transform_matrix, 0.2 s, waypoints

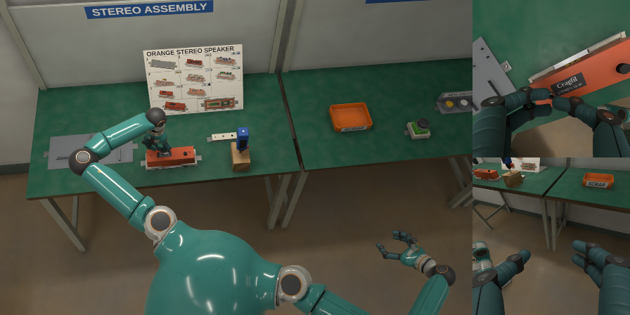R 428 -506 129, 47 67 -58, 82 -57 0, 62, tips 0 -40 145, 12 39 147, -12 39 147. L 431 453 94, 0 11 -99, 3 -99 -11, 0, tips 0 10 129, 12 -10 131, -12 -6 129. Base. Camera -320 -147 1591, 49 17 -86, 40 -91 5
right matrix: 0.332 0.819 0.467 0.428 0.478 -0.573 0.665 -0.506 0.813 0.002 -0.582 0.129; gripper: 0.062; thumb: 0.000 -0.040 0.145; index: 0.012 0.039 0.147; middle: -0.012 0.039 0.147
left matrix: 1.000 0.026 -0.001 0.431 0.026 -0.994 0.107 0.453 0.002 -0.107 -0.994 0.094; gripper: 0.000; thumb: 0.000 0.010 0.129; index: 0.012 -0.010 0.131; middle: -0.012 -0.006 0.129
base: 0.000 0.000 0.000

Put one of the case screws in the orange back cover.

right matrix: 0.333 0.823 0.460 0.428 0.482 -0.568 0.667 -0.506 0.811 0.000 -0.586 0.128; gripper: 0.061
left matrix: 1.000 0.019 0.002 0.406 0.019 -0.994 0.104 0.475 0.004 -0.104 -0.995 0.079; thumb: 0.000 0.008 0.128; index: 0.012 -0.007 0.129
